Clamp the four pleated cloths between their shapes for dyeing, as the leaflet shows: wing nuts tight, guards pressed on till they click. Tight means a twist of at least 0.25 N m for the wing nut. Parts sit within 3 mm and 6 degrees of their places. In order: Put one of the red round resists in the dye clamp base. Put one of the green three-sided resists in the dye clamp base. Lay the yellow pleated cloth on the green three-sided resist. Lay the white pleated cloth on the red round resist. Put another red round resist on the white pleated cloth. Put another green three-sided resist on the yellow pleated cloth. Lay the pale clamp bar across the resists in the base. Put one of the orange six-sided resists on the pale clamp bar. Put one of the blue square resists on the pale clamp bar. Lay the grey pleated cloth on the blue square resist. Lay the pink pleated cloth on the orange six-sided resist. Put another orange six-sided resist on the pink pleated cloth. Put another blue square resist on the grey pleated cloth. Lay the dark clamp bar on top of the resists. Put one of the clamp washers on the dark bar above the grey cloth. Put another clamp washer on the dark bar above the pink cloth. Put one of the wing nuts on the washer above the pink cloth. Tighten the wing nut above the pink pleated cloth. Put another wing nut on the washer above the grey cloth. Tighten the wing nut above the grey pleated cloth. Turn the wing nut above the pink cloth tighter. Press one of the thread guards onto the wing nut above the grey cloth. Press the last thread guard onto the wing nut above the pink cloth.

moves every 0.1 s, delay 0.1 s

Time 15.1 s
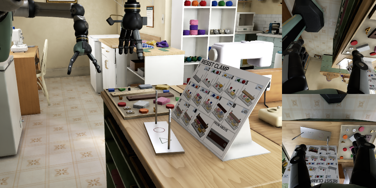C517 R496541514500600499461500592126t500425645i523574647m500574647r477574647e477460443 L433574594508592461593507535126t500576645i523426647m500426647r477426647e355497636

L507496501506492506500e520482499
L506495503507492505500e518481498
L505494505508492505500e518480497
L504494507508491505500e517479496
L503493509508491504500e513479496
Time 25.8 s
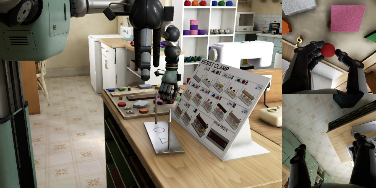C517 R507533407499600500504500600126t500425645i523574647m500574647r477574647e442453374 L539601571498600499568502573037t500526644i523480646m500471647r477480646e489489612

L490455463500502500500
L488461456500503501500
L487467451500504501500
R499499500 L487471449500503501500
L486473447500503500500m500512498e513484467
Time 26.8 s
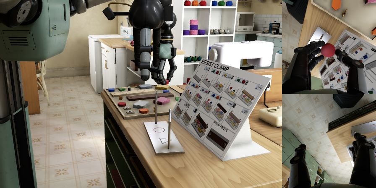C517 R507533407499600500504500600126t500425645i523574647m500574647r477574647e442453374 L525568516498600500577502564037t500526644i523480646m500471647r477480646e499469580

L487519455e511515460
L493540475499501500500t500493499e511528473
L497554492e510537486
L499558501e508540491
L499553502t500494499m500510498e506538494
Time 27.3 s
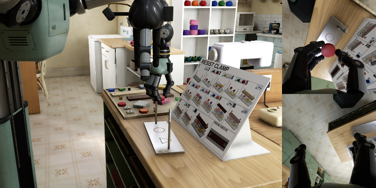C517 R507534407499600500504500600126t500425645i523574647m500574647r477574647e442453375 L522587503497600500579503562037t500526645i523480646m500471647r477480646e504483567

L499544502t500495499i500499500m500509498r500499500
L498532501t500496499
L498521500m500508498r500498500
L499510501t500497499i500499500
Lt500496499m500509498
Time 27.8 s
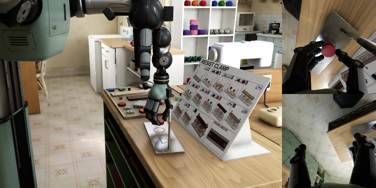C517 R507534407499600500505500600126t500425645i523574647m500574647r477574647e442453374 L522605503497600499579503561038t500526645i523479646m500471647r477479646e505495564

Lt500495499m500510498
Lt500492498i500501500m500510498r500502500
Lt500491498i500502500m500511498
L499502501
L500506501
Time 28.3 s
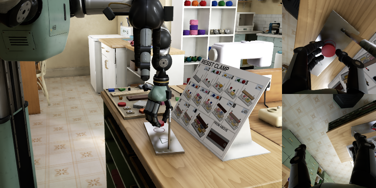C517 R507533407499600500504500600126t500425645i523574647m500574647r477574647e442453374 L522606503498600499579503562037t500526645i523480646m500471647r477480646e505495565

L500509501t500493498m500510498
L500510502t500495499i500499500m500509498r500499500
L499509502t500497499i500498500
L499506501t500498499m500508498r500498500
L499503501
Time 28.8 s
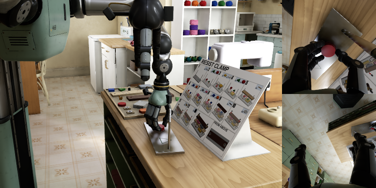C517 R507533407499600500504500600126t500425645i523574647m500574647r477574647e442453374 L522611503497600499579503561038t500526645i523479646m500471647r477480646e505498564

Lt500496499m500509498
Lt500492498i500501500m500510498r500501500
Lt500489498i500503500m500511498r500503500
hold
hold
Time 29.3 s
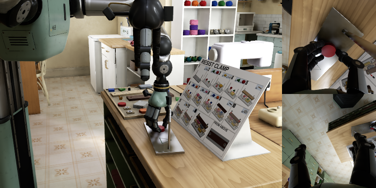C517 R507533407499600500504500600126t500425645i523574647m500574647r477574647e442453374 L522612503498600499579503562037t500526645i523481646m500471647r477481646e505498564

Lt500494499m500508499
Lt500498500i500499500m500503500r500499500
Lt500501500m500500499
Li500498500m500500499r500498500
Lt500502500i500498500m500500499r500498500
Li500498500m500499500r500498500
Lt500504500i500496500m500497500r500496500
Lt500508499i500491500m500494500r500491500
Lt500512499i500488500m500493499r500488500
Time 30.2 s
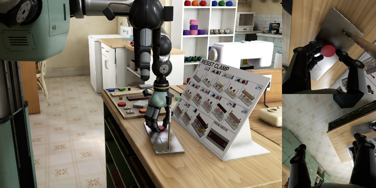C517 R507533407499600500504500600126t500425645i523574647m500574647r477574647e442453374 L522612503498600499579502561048t500531645i523474646m500466647r477474646e505498564

Lt500512499m500496499
Lt500506500m500499500r500494501
Lt500501500m500502500
Lt500498500
Lt500497500
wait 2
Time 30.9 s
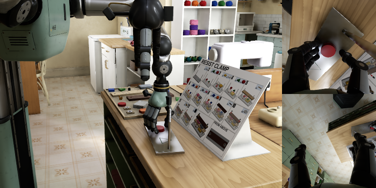C517 R507533407499600500504500600126t500425645i523574647m500574647r477574647e442453374 L522612503497600499579503561054t500536645i523466646m500465646r477466647e505499564

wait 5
L499492501t500497500i500503500m500503500r500504499
L499483501t500495500i500504500m500505500
L499467501r500504500
L498454502t500498500i500501500m500501500r500501500e498469505
L499445501t500495499i500502500m500502500r500503500
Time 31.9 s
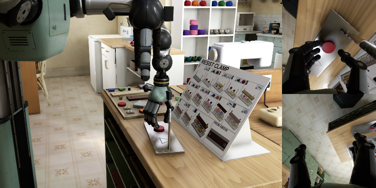C517 R507534407499600500504500600126t500425645i523574647m500574647r477574647e442454374 L522602503498600499579502562046t500533645i523469646m500469647r477469646e505490566

L499439501t500499500i500500501m500501500r500500501
L499438503t500496500i500502500m500502500r500502500
L501441509t500500501i500501500m500501500r500500501
L507459528501499500500r500500499
L512478547501498500500e490484535
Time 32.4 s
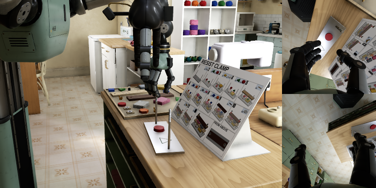C517 R507533407499600500504500600126t500425645i523574647m500574647r477574647e442454375 L523571506498600499579502562042t500530645i523470646m500470647r477471647e500472575

L515493558500497500500t500501500e490494540
L517499561500497500500e488498542
L515506560500498500500r500500501e488504537
L516509559500497500500e488506534
L516512558501497500500
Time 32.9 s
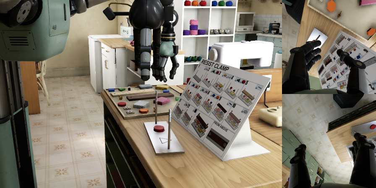C517 R507533407499600500504500600126t500425645i523574647m500574647r477574647e442453374 L532569537498600499576502565043t500531645i523471646m500470647r477470646e494471597

L516515558501497499500
L516517558500497499500
L515518557500498499500
L515520558501498500500e492510516
L516520557501497499500e494510512
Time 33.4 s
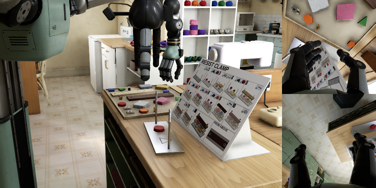C517 R507533407499600500504500600126t500425645i523574647m500574647r477574647e442453374 L541578568499600499572502569044t500531645i523471646m500470647r477470647e487477611

L516519555500497499500e495518513
L515521556500497499500e496523512
L514525553501497499500e499525507
L513528548501498499500e503525501
L509531536501498499500e505524497
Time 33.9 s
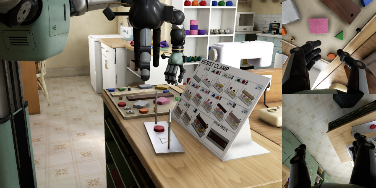C517 R507533407499600500504500600126t500425645i523574647m500574647r477574647e442453374 L551593600499600499568501573044t500531645i523471646m500470647r477470647e486489617

L505530521
L502524508
L500514501
L498506499
L498501500
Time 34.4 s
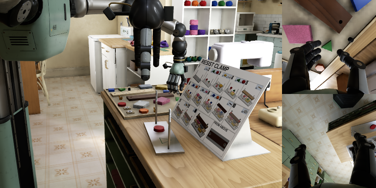C517 R507533407499600500504500600126t500425645i523574647m500574647r477574647e442453374 L553604605499600500568500574044t500531645i523471646m500470647r477470647e487496615

hold
hold
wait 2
L499499499
hold
L499499499
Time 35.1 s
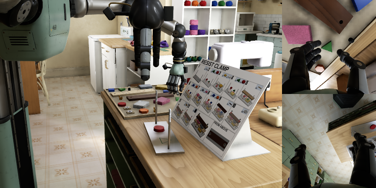C517 R507533407499600500504500600126t500425645i523574647m500574647r477574647e442453374 L553604605500600500568500574044t500531645i523471646m500470647r477470647e487496615

hold
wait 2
L497505500
L496511500499499501500
L497516500
L499517499500500500500
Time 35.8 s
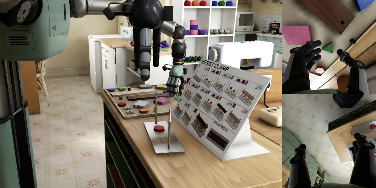C517 R507533407499600500504500600126t500425645i523574647m500574647r477574647e442453374 L552607605499600499567501574044t500531645i523471646m500470647r477470647e488498614

L499514500
L499507500
L498503500
hold
hold
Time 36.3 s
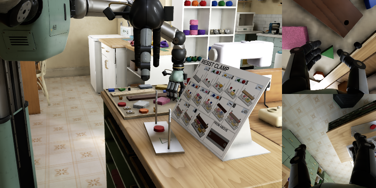C517 R507533407499600500504500600126t500425645i523574647m500574647r477574647e442453374 L552613605499600500567501574044t500531645i523471646m500470647r477470647e489501613

hold
Lt500496500i500503500m500503500r500504500
Lt500493500i500507500m500507500r500508500
Lt500490500i500510500m500510500r500511500
Lt500488500i500511500m500512500r500511500
Lt500495500i500505500m500505500r500506500
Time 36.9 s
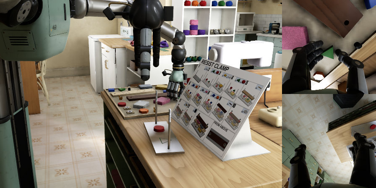C517 R507533407499600500504500600126t500425645i523574647m500574647r477574647e442453374 L552613605499600500567501574027t500523645i523479646m500479647r477480647e489501613

Lt500495500i500505500m500505500r500505500
Lt500498499i500500499m500501499r500502499
Lt500494498i500502500m500503499r500504499
Lt500490496i500503499m500505498r500505498
hold
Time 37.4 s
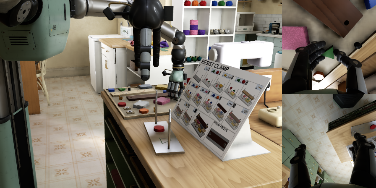C517 R507533407499600500504500600126t500425645i523574647m500574647r477574647e442453374 L552613605499600500567501574021t500519645i523484646m500481647r477482647e489501613

Lt500490497i500503499m500506498r500506498
Lt500492497m500507498r500507498
hold
hold
L499492500
L499483499
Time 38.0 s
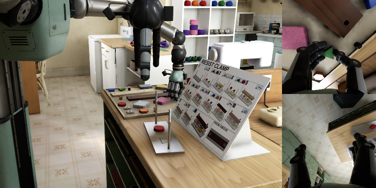C517 R507533407499600500504500600126t500425645i523574647m500574647r477574647e442453374 L552612605499600500567501574020t500519644i523486645m500481646r477483647e488500613

L498469496
L496458490
L494454477500499500500
L491458463500498500500
L488467453500498500500e503483494
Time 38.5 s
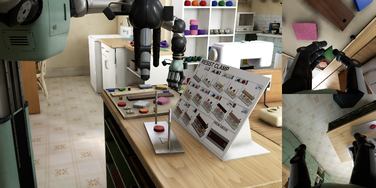C517 R507533407499600500504500600126t500425645i523574647m500574647r477574647e442453374 L550594598500600500566500575020t500519644i523486645m500481646r477483647e485490617

L487475447500498501500e507485489
L487480444500498501500e510489485
L487481443500498501500e513490480
L486482445500498500500e514486476
L486482444500497500500e514485474
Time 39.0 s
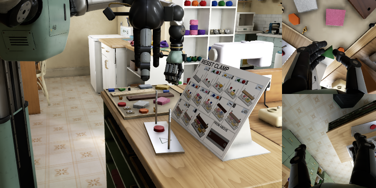C517 R507533407499600500505500600126t500425645i523574647m500574647r477574647e442453374 L544581569499600500563500577020t500519644i523486645m500481646r477483647e490482609

L486483444e515488471
L486484442499498501500e515485466
L486484442499498500500e514483462
L486485443500498500500e513488461
L486486442500497500500e513492459
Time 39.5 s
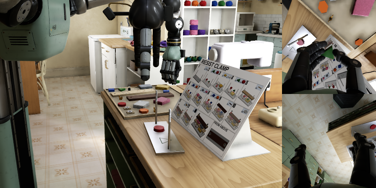C517 R507534407499600500504500600126t500425645i523574647m500574647r477574647e442453374 L537573538500600501560500580020t500519644i523486645m500481646r477483647e497474592

L486489443e510488455
L486491442499498500500e508488452
L486493444500498500500e507496452
L486495442499498500500e506501451
L485498442499497500500
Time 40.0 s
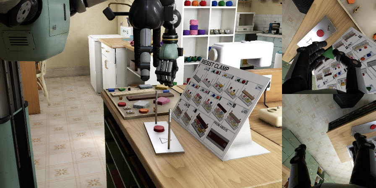C517 R507533407499600500504500600126t500425645i523574647m500574647r477574647e442453374 L530568506500600501556499583020t500519644i523486645m500481646r477483647e501470566

L486503444
L487511449500498500500
L491530465
L496548486
L498557499
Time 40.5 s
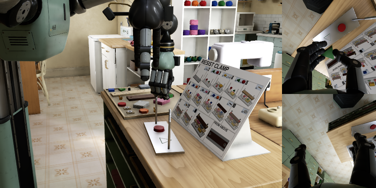C517 R507534406499600500504500600126t500425645i523574647m500574647r477574647e442453375 L523577480499600501553499585020t500519644i523486645m500481646r477483647e502480545

L499556502
L499549502
L499537501499500499500
L498526501
L499515501
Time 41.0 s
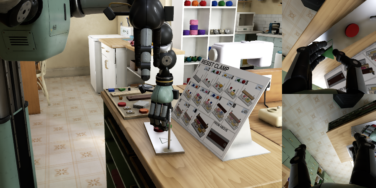C517 R507533407499600500504500600126t500425645i523574647m500574647r477574647e442453374 L523603480499600501553500585020t500519644i523486645m500481646r477483647e503496542

hold
L499501502
L499499501t500493498r500507497
hold
hold
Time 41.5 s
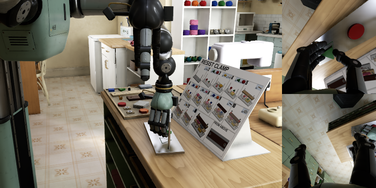C517 R507533407499600500504500600126t500425645i523574647m500574647r477574647e442453374 L523606480500600500553500585020t500519644i523486645m500481646r477483647e503497542

L498504501
L498508502
L498510502
L499510502500501500500
L498508502
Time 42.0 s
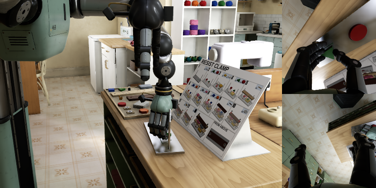C517 R507533407499600500505500600126t500425645i523574647m500574647r477574647e442453374 L523609480499600500553500585020t500519644i523486645m500481646r477483646e502500541

L499504501
L499501501
hold
hold
hold
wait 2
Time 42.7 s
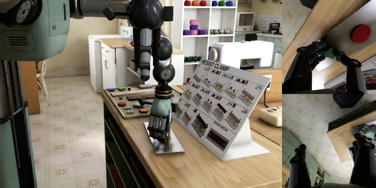C517 R507533407499600500504500600126t500425645i523574647m500574647r477574647e442453374 L523611481499600500554500584020t500519644i523486645m500481646r477483646e502501541

L499499502
hold
L499499502
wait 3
L499498500
hold
L499500501
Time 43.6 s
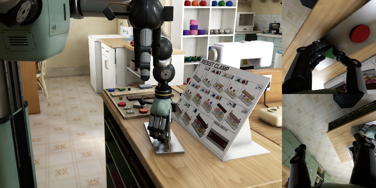C517 R507533407499600500504500600126t500425645i523574647m500574647r477574647e442453374 L523611481499600500554500584020t500519644i523486645m500481646r477483646e502501541

hold
hold
hold
Lt500496499m500504499r500503499
Lt500500499m500501500r500501500
Lt500501500i500499500m500499500r500499500
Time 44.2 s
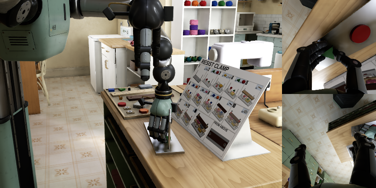C517 R507533407499600500504500600126t500425645i523574647m500574647r477574647e442453374 L523612481499600500554500584021t500520645i523486645m500481647r477483646e502501541

Lm500499500
Lt500501500i500498500m500498500r500499500
Li500498500r500499500
Lt500505500i500494500m500494500r500494500
Lt500509500i500489501m500490500r500489500
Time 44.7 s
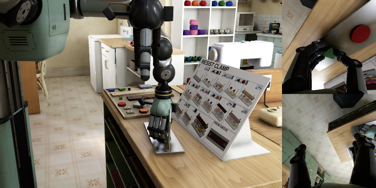C517 R507533407499600500504500600126t500425645i523574647m500574647r477574647e442453374 L523612481499600500554500584026t500522645i523483645m500478647r477481647e502501541

Lt500508500r500489500
Lt500505500i500492501m500496500r500494500
hold
Lm500501500r500501500
Lm500501500
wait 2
L499491501t500504500i500496500m500497500r500497500
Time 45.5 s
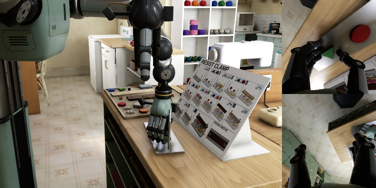C517 R507533407499600500504500600126t500425645i523574647m500574647r477574647e442453374 L523612481499600500554500584040t500529645i523473646m500471647r477472647e502501541

L499482501t500507500i500492500m500494500r500493500
L499467501t500510500i500489500m500490500r500490500
L499454501t500512500i500488500m500489500r500488500e501470506
L499442501t500510500i500490500m500490500r500490500e499462505
L498439501i500494500
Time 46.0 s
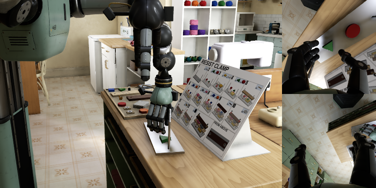C517 R507534407499600500504500600126t500425645i523574647m500574647r477574647e442453374 L523595481500600500554500584060t500539645i523461646m500462647r477462647e503488545

L499436504t500504500
L499441511e492456510
L501459531e494463525
L503479551500499500500e498480543
L504493563e499492553
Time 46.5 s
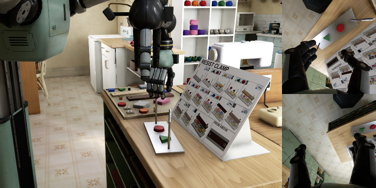C517 R507533406499600500504500600126t500425645i523574647m500574647r477574647e442453375 L524568489500600501554500584069t500544645i523457646m500457647r477457647e501469559

L504499565500499501500e496496553
L504500565e493498552
L503500562501499500500e490499549
L503502561501498500500e487501548
L503504563e484501547
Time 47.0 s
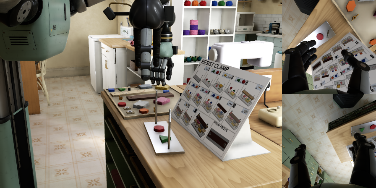C517 R507533407499600500504500600126t500425645i523574647m500574647r477574647e442453374 L527567524500600500552500585069t500544645i523457646m500457647r477457647e496468589

L504505563500499500500
L504506564500499500500
L504508563500499500500
L503509563
L503509562501499500500
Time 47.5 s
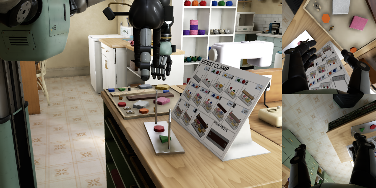C517 R507533407499600500504500600126t500425645i523574647m500574647r477574647e442453374 L529571557499600500550501586069t500544645i523457646m500457647r477457647e484471613

L503510562501498500500
L504511562
L504511561500499499500
L504512560
L503512561500499500500
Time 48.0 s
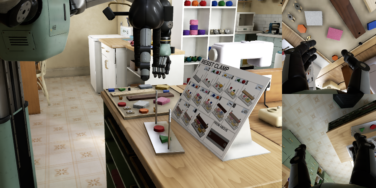C517 R507533407499600500504500600126t500425645i523574647m500574647r477574647e442453374 L532577591499600500548501587069t500544645i523457646m500457647r477457647e472478628

L503512561
L504512561501499500500e490516511
L504513560501498499500e493515508
L503513560e498515504
L503512560e503515500
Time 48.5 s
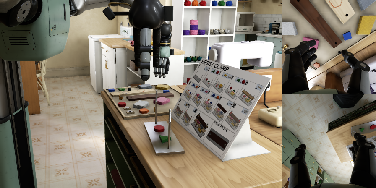C517 R507533407499600500504500600126t500425645i523574647m500574647r477574647e442453374 L535585624499600499546501589069t500544645i523457646m500457647r477457647e467485634

L503513561501499500500e507514497
L504515558e514519492
L504519554501499499500
L502525541
L501526526
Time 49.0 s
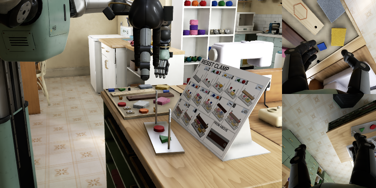C517 R507533407499600500504500600126t500425645i523574647m500574647r477574647e442454375 L537594655499600499545501589069t500544645i523457646m500457647r477457647e473496630

L500522512e514523488
L499515503
L498507499500499500500
hold
hold
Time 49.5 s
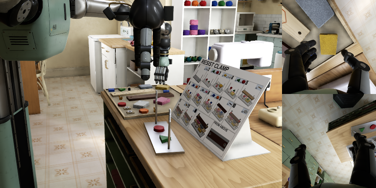C517 R507533407499600500504500600126t500425645i523574647m500574647r477574647e442453374 L538603660499600499545501589069t500544645i523457646m500457647r477457647e477503626

hold
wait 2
L499499498
L499498497
hold
hold
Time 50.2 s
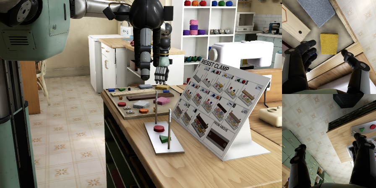C517 R507533407499600500504500600126t500425645i523574647m500574647r477574647e442453374 L538603659499600499545501589069t500544645i523457646m500457647r477457647e477502626

hold
L497505500500498500500
L496512500501495500500
L497516500
L497517499
L498513499
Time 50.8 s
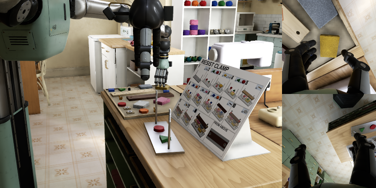C517 R507533407499600500504500600126t500425645i523574647m500574647r477574647e442453374 L537610660499600500541500591069t500544645i523457646m500457647r477457647e477506625

L499507500
L499502500
hold
hold
Lt500496500i500504500m500503500r500503500
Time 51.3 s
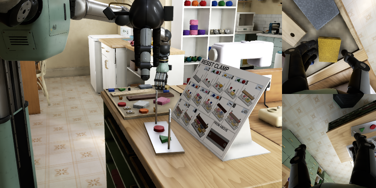C517 R507533407499600500504500600126t500425645i523574647m500574647r477574647e442453374 L537612660499600500541500591067t500543645i523459646m500458647r477458647e478508624

Lt500493500i500507500m500507500r500507500
Lt500490500i500510500m500510500r500510500
Lt500499500i500501500m500501500r500501500
Lt500495500i500502500m500502500r500502500
Lt500491498i500505499m500504499r500504499
Lt500487498i500507499m500507499r500507499
hold
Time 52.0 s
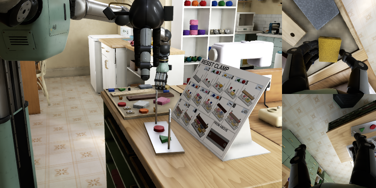C517 R507533407499600500504500600126t500425645i523574647m500574647r477574647e442453374 L537612660499600500541500591052t500535645i523465646m500465646r477465646e478508624

Lt500489498i500507499m500506499r500507499
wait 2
L498492499
L498482498
L498467493
L497457486500501500500
